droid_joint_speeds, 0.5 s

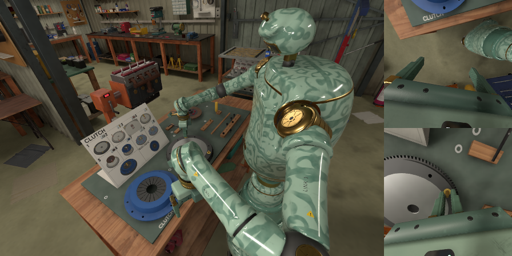R joints 53 31 -60 88 94 -115 81, 482 -188 61, 0 0 -100, 7 -100 0, 15. L joints 48 75 -44 127 124 -121 36, 344 351 206, -1 0 -100, -79 -62 0, 110. Torso joints 417. Base. Camera 266 664 750, 16 -79 -59, -99 -15 -7

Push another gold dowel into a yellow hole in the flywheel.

[0.05, 0.02, -0.01, 0.05, 0.08, -0.06, 0.07, 0.88, 0.00, 0.00, 0.00, 0.00, 0.00, 0.00, 0.00, 0.00, 0.000, 0.000, 0.000, 0.000]
